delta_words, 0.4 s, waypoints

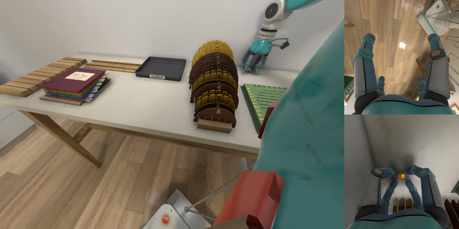R 382 252 556, 1 100 0, -84 0 -54, 30, tips 0 -22 123, 21 0 123, 0 22 123, -22 0 123. L -519 -99 -222, 0 100 -1, 71 1 71, 126, tips 0 73 123, 73 0 123, 0 -73 123, -73 0 123. Base. Head -45 46. Camera 248, 0 72 70, 100 0 0

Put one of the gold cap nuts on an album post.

R down 6 open 1t500500500i501500500m500500500r500500500 L right 0 B500500500 E501500
